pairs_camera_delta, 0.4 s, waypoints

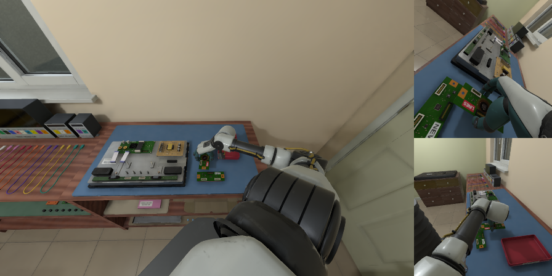R -14 119 778, 1 66 75, -100 -6 7, 52, tips 15 12 124, 23 79 125, 6 79 125, -10 43 56, -22 42 51. Base. Head -46 46. Camera 713, 0 -69 -72

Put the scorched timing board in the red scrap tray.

position x=+120 y=-83 z=+74 rotation rx=+0.8 ry=-0.2 rz=+0.3 grip=-15 thumb thumb_x=+1 thumb_y=+10 thumb_z=-1 index index_x=-1 index_y=-6 index_z=-1 middle middle_x=+0 middle_y=-4 middle_z=-1 ring ring_x=+0 ring_y=+0 ring_z=+0 little little_x=+0 little_y=+0 little_z=+0 | base forward=+0 left=+0 turn_left=+0.0
